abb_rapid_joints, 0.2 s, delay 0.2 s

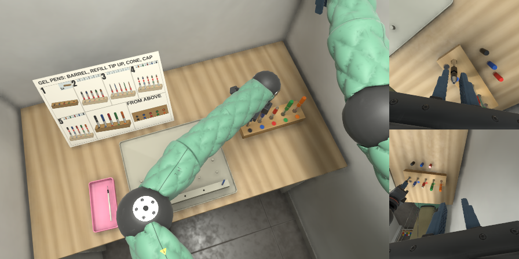R joints 108 -13 115 46 51 101 -46, 993 -385 414, -30 -8 -95, 28 -96 0, 30. L joints 89 10 -102 76 91 -77 104, 854 -136 125, 0 0 -100, 60 -80 0, 22. Torso joints 718. Base. Camera 534 220 1068, 34 -14 -93, -38 -92 0
T_ROB_R: MoveAbsJ [108.3,-12.7,114.8,45.6,50.7,100.8,-45.9], vmax, fine, tool0;
T_ROB_R: g_MoveTo 29.6;
T_ROB_L: MoveAbsJ [89.0,9.6,-102.3,76.1,91.2,-77.3,103.6], vmax, fine, tool0;
T_ROB_L: g_MoveTo 21.9;
Set_torso [717.9];
Set_base [0.0,0.0,0.0];

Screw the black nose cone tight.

T_ROB_R: MoveAbsJ [108.5,-12.6,114.7,45.4,50.7,101.0,-45.8], vmax, fine, tool0;
T_ROB_L: MoveAbsJ [89.7,9.4,-103.0,76.0,92.2,-77.2,131.9], vmax, fine, tool0;
T_ROB_L: g_MoveTo 7.8;
Set_torso [714.1];
